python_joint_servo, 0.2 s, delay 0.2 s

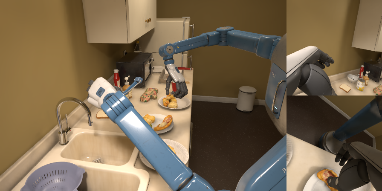R joints 94 65 -100 103 -72 87 51, 636 -398 205, 36 4 -93, -90 29 -33, 44, tips 22 52 177, 33 114 149, 7 120 157, -19 111 150, -45 97 129. L joints 42 28 -20 96 81 -53 16, 834 76 391, 3 -84 -55, -87 24 -42, 136, tips 21 15 175, 30 -148 177, 6 -149 178, -18 -150 173, -40 -147 146. Torso joints 541. Camera 506 887 759, 21 -89 -40, -97 -22 -3
right.servo_j([1.636, 1.130, -1.746, 1.806, -1.248, 1.527, 0.885])
right.gripper.move(0.044)
right.move_thumb(0.022, 0.052, 0.177)
right.move_index(0.033, 0.114, 0.149)
right.move_middle(0.007, 0.120, 0.157)
right.move_ring(-0.019, 0.111, 0.150)
right.move_little(-0.045, 0.097, 0.129)
left.servo_j([0.733, 0.482, -0.354, 1.673, 1.409, -0.933, 0.283])
left.gripper.move(0.136)
left.move_thumb(0.021, 0.015, 0.175)
left.move_index(0.030, -0.148, 0.177)
left.move_middle(0.006, -0.149, 0.178)
left.move_ring(-0.018, -0.150, 0.173)
left.move_little(-0.040, -0.147, 0.146)
torso.move(0.541)

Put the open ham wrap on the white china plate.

right.servo_j([1.637, 1.129, -1.745, 1.809, -1.248, 1.527, 0.887])
right.gripper.move(0.043)
right.move_middle(0.007, 0.119, 0.158)
